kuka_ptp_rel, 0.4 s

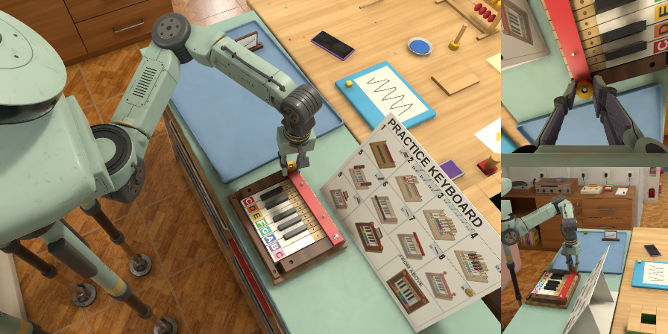R joints -46 107 82 115 -108 -90 -142, 645 -100 83, 0 0 -100, -96 29 0, 29. Torso joints 531. Base. Camera 293 -545 1012, 23 45 -86, 89 -46 0

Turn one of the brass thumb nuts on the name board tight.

PTP_REL {A1 0.72, A2 -4.76, A3 -2.86, A4 0.17, A5 3.17, A6 -4.46, A7 43.51}
GRIP(0.0)
